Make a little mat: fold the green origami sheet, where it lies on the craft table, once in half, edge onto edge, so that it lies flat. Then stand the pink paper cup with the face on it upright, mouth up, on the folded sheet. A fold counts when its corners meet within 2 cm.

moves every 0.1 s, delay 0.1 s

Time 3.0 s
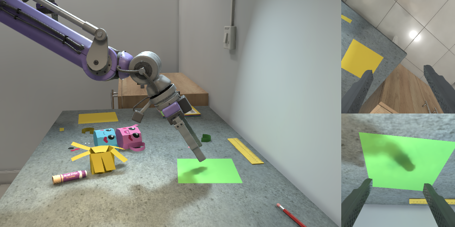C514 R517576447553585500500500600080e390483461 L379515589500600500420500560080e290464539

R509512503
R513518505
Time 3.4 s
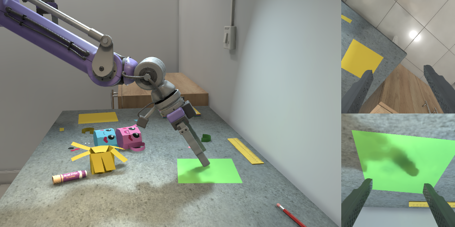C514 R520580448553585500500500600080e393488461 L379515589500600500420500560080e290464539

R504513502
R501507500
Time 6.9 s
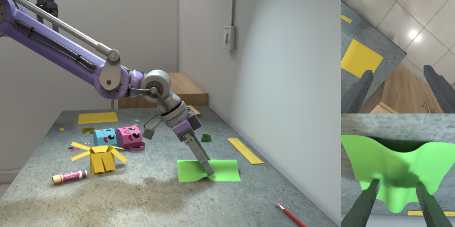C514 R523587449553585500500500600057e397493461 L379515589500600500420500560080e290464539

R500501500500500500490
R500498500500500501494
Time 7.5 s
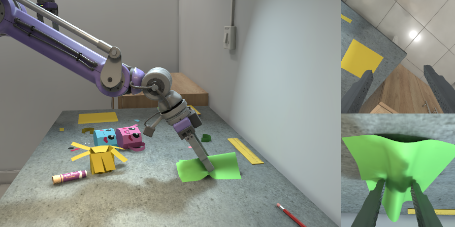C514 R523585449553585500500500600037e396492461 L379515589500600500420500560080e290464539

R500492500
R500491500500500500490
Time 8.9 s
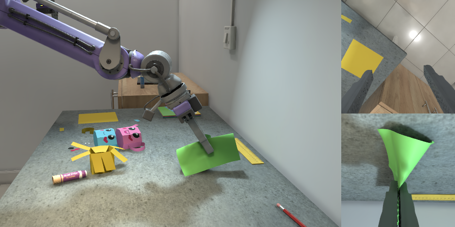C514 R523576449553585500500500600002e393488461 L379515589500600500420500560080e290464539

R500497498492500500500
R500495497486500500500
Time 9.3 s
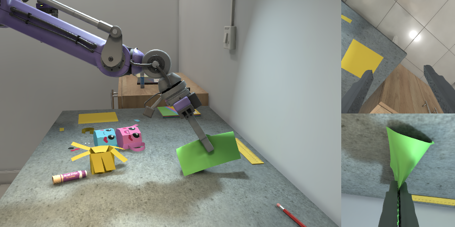C514 R523574448553584487499516599002e393487463 L379515589500600500420500560080e290464539

R500499494477500500500
R500502494476500500500
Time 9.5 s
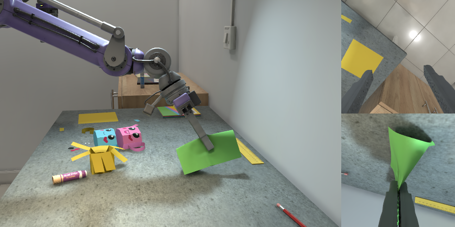C514 R523573447553581473499532595002e393487466 L379515589500600500420500560080e290464539

R500505495476501500500
R500507498478501500500
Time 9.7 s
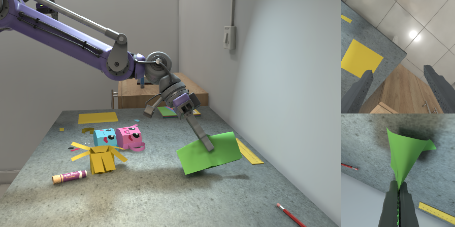C514 R523574446553574459499549587002e394489469 L379515589500600500420500560080e290464539

R501509503481500500500
R500513512488500500500
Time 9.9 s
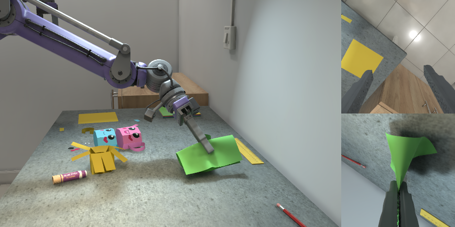C514 R523576446553567448500562579002e395492472 L379515589500600500420500560080e290464539

R500515520
R500513520
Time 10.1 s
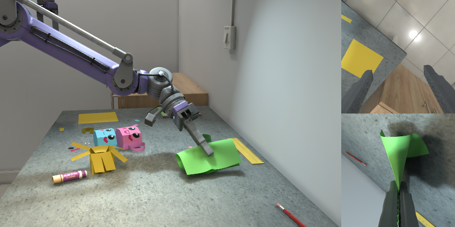C514 R523579449553563443500567574002e397496475 L379515589500600500420500560080e290464539

R500510515502500500522
R500505509507500500500
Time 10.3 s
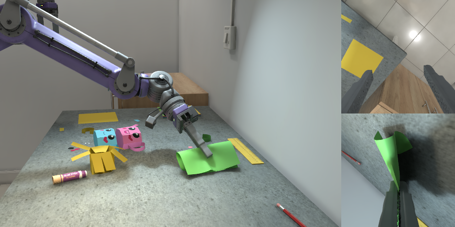C514 R523581453553563443500567574002e398498477 L379515589500600500420500560080e290464539

R500500504513500500534
R500496502517500500500
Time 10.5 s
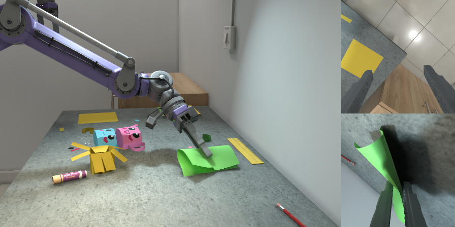C514 R523582455553567447500562579022e397498477 L379515589500600500420500560080e290464539

R500494502517499500523
R500496501511500500500
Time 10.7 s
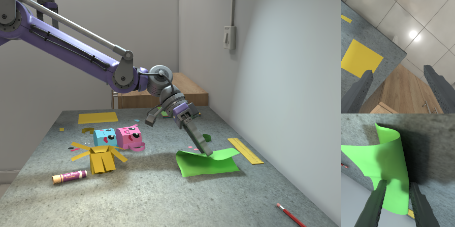C514 R523581455553573457500551586043e396495475 L379515589500600500420500560080e290464539

hold
R500500500
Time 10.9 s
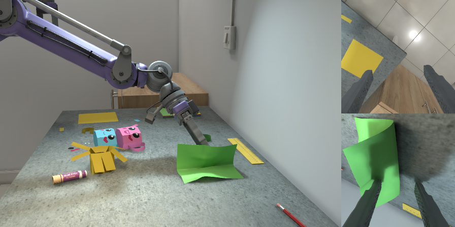C514 R523580456553576462500545589052e395493473 L379515589500600500420500560080e290464539

R500499500501500500524
R500497501508500500500
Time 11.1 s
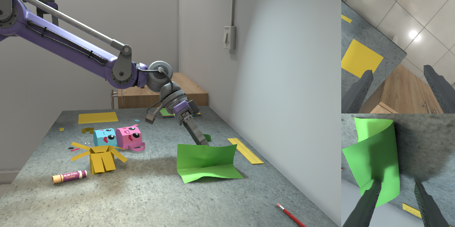C514 R523580456553576462500545589059e395493473 L379515589500600500420500560080e290464539

R500494502515500500514
R500489502517499500500
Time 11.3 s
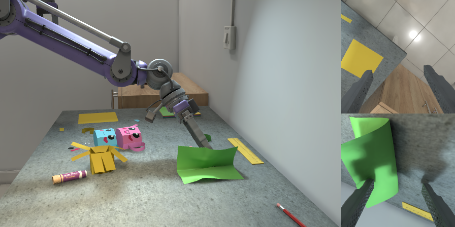C514 R523580456553579468500538593080e395492472 L379515589500600500420500560080e290464539

R499485503518499500500
R496482505518500500500
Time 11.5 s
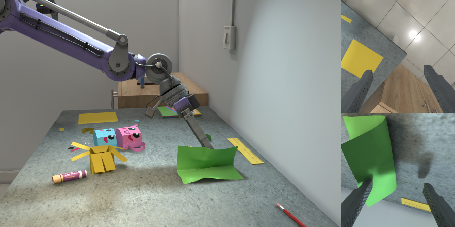C514 R523577457553582479500525597080e394490470 L379515589500600500420500560080e290464539

R492479506516500500484
R485480509513500500500
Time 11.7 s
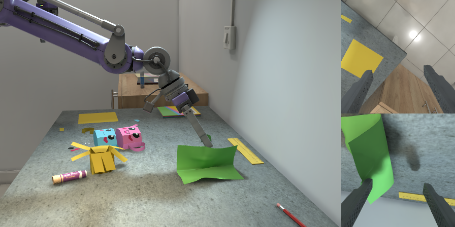C514 R522572458553584490500512599080e392486467 L379515589500600500420500560080e290464539

R479483512510500499460
R474491512505500500464
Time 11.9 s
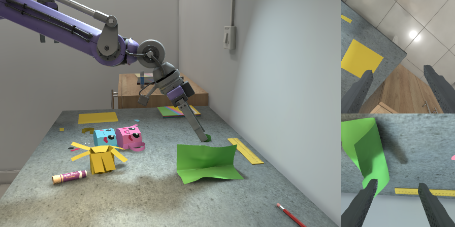C514 R518568460553585498500503600057e389482466 L379515589500600500420500560080e290464539

R471500512
R473506509500500500500
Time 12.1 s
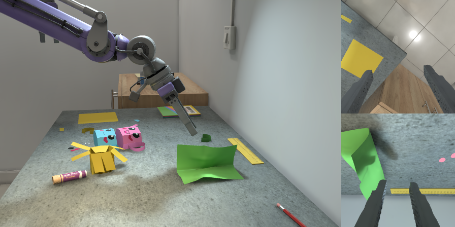C514 R512567463553585500500500600029e384477467 L379515589500600500420500560080e290464539

R477509506
R487507503
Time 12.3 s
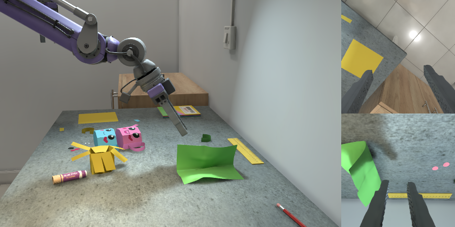C514 R506568464553585500500500600028e380473468 L379515589500600500420500560080e290464539

hold
hold
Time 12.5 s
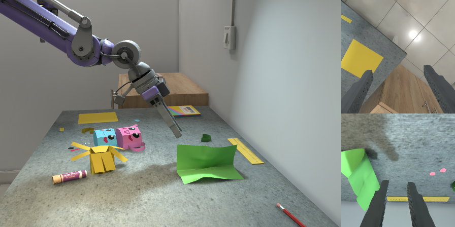C514 R504569465553585500500500600028e379472469 L379515589500600500420500560080e290464539

R500500500
R500500499500499500500
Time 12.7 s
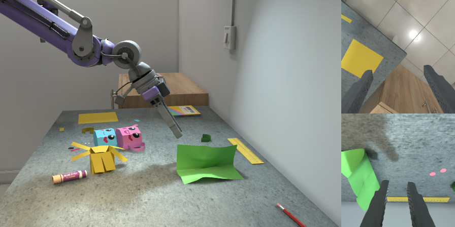C514 R504570465553585500500500600028e379472469 L379515589500600500420500560080e290464539

R500501496500496500500
R501501491500492500500
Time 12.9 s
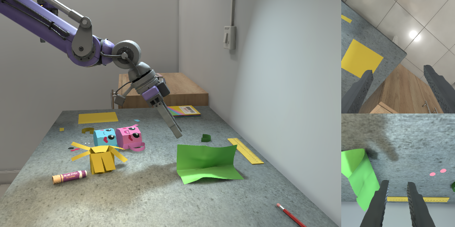C514 R504570465553585501498500600028e379472469 L379515589500600500420500560080e290464539

R502502486500488500500
R502503481500487500500
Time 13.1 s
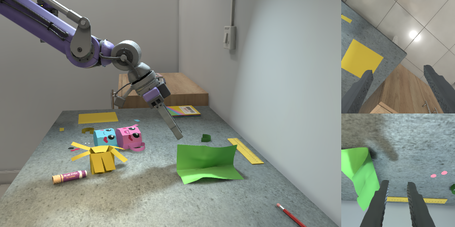C514 R504570462553585505491500600028e379472467 L379515589500600500420500560080e290464539

R503503477500491500500
R504504474
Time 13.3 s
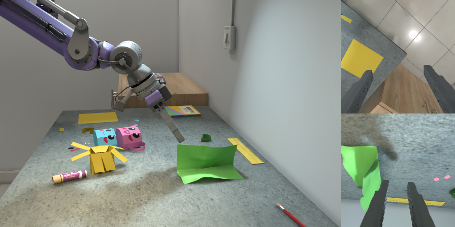C514 R505571458552585509482500598028e380473465 L379515589500600500420500560080e290464539

R505508474
R505512476
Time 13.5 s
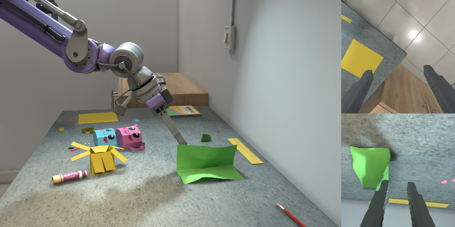C514 R506572452552585510480500598028e382474462 L379515589500600500420500560080e290464539

R504516480
R503519482
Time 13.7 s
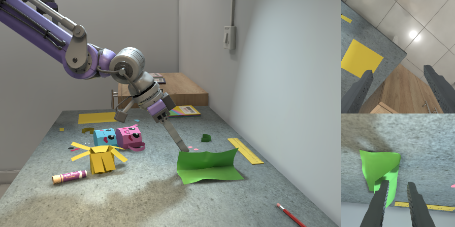C514 R507575447552585510481500598028e384476460 L379515589500600500420500560080e290464539

R502521487
R502521491
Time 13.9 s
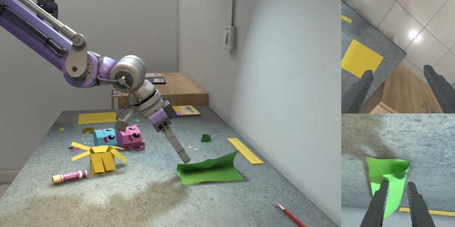C514 R507579443552585510481500598028e386479458 L379515589500600500420500560080e290464539

R501518495
R500514498
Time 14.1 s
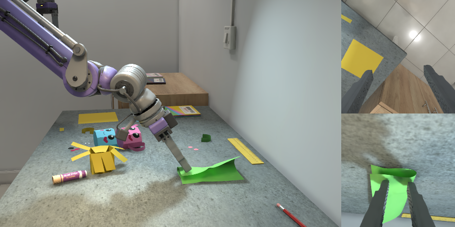C514 R508584441552585510481500598028e389482456 L379515589500600500420500560080e290464539

R500509500
R500505500
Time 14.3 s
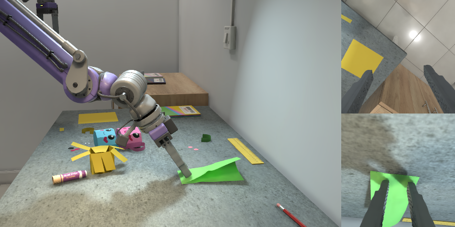C514 R508587441552585510481500598028e390483456 L379515589500600500420500560080e290464539

R500503500
hold
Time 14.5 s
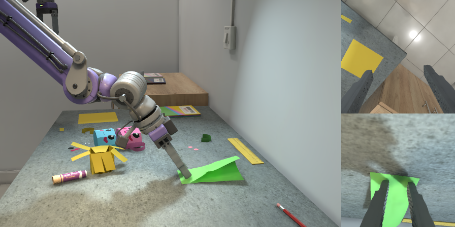C514 R508587441553584510481500598028e390484456 L378515589500600500420500560080e290464539

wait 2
R500496501
R500488502
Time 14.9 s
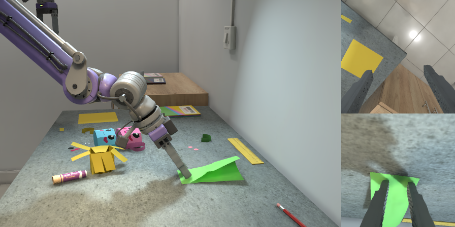C514 R508587441553584510481500598028e390484456 L379515589500600500420500560080e290464539

R499479505
R500475510
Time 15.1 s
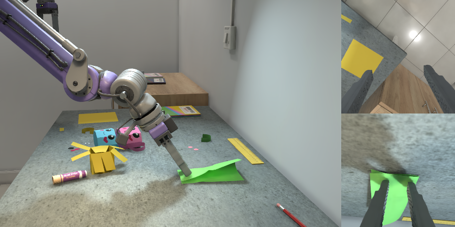C514 R508584442552585510481500598028e389482456 L379515589500600500420500560080e290464539

R514478514
R530483517
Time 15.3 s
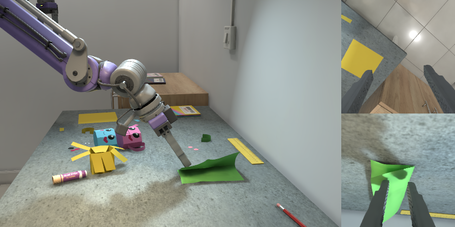C514 R508579444552585510481500598028e387480458 L379515589500600500420500560080e290464539

R541489518
R546493517
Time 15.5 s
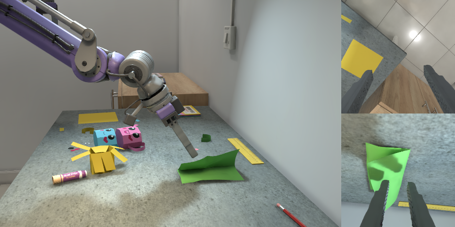C514 R514575447552585510481500598028e389482459 L379515589500600500420500560080e290464539

R545496514
R540500510
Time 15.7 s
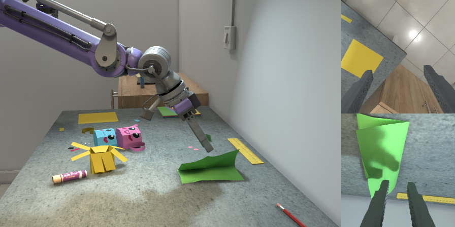C514 R524573451552585510481500598028e394489459 L379515589500600500420500560080e290464539

R526506499
R511512490
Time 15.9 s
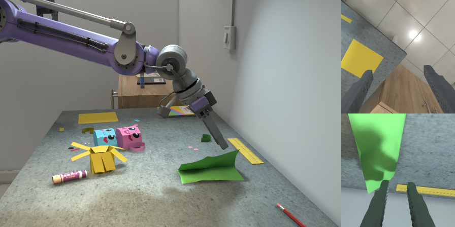C514 R533573454551585510481500598028e400499458 L379515589500600500420500560080e290464539

R503514486
R501516488
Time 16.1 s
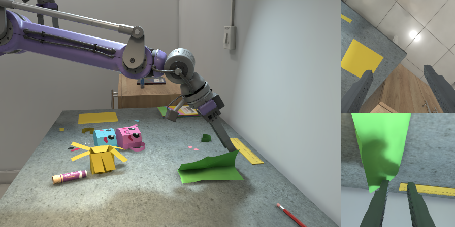C514 R536576452552585510481500598028e402503457 L379515589500600500420500560080e290464539

R501517491
R502518493
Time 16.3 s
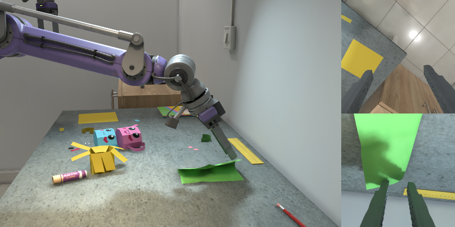C514 R536579449552585510481500598028e402505456 L379515589500600500420500560080e290464539

R501516496
R500513498
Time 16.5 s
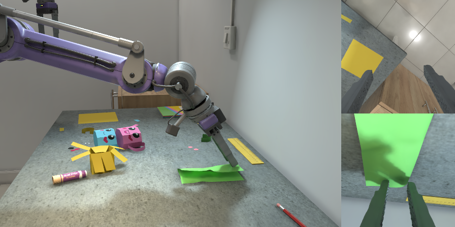C514 R536583447552585510481500598028e403508455 L379515589500600500420500560080e290464539

R500509500
R500506500
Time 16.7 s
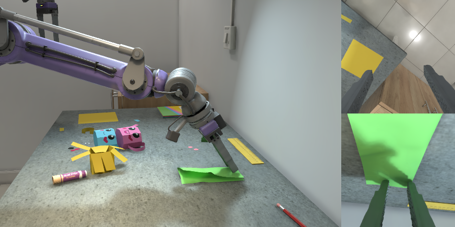C514 R536586447552585510481500598028e404509454 L379515589500600500420500560080e290464539

hold
R500502500
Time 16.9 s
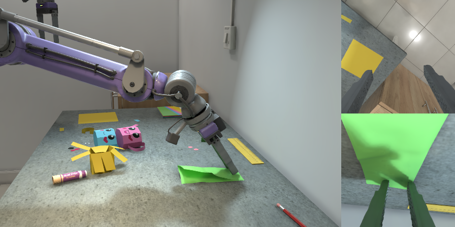C514 R536587447553584510481500598028e404509454 L379515589500600500420500560080e290464539

R500496501
R500488502
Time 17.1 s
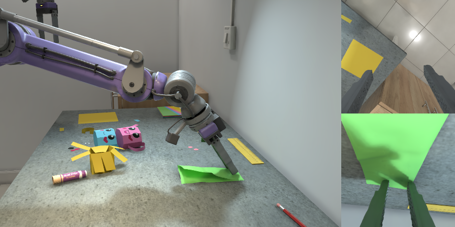C514 R536587447553584510481500598028e404509454 L379515589500600500420500560080e290464539

R499479506
R495475509
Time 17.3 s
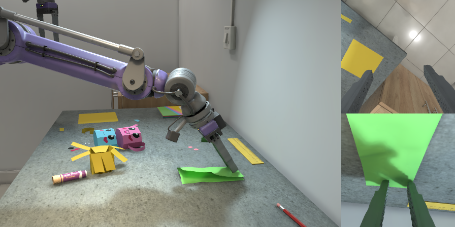C514 R537584447552585510481500598028e403508455 L379515589500600500420500560080e290464539

R477479506
R457487500
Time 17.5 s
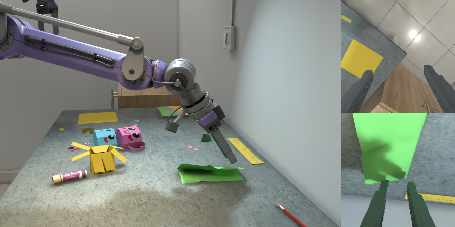C514 R535579449552585510481500598028e402504456 L379515589500600500420500560080e290464539

R447494493
R450501489
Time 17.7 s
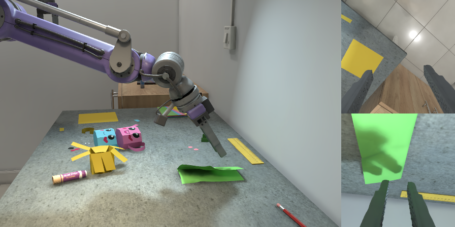C514 R526576449552585510481500598028e396492458 L379515589500600500420500560080e290464539

R471509488
R492515489
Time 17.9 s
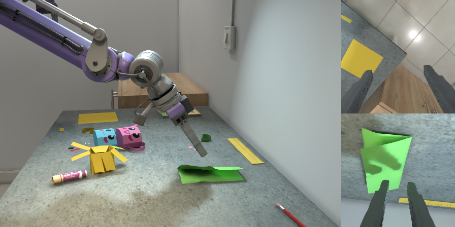C514 R515576447553584510481500598028e390483458 L378515589500600500420500560080e290464539

R502519491
R502519493
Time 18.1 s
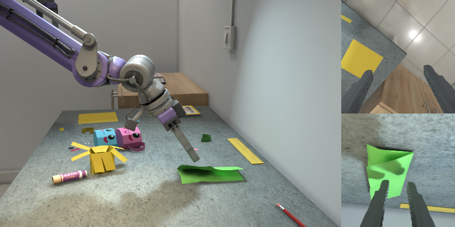C514 R513579445553584510481500598028e390483457 L379515589500600500420500560080e290464539

R501516496
R500513498
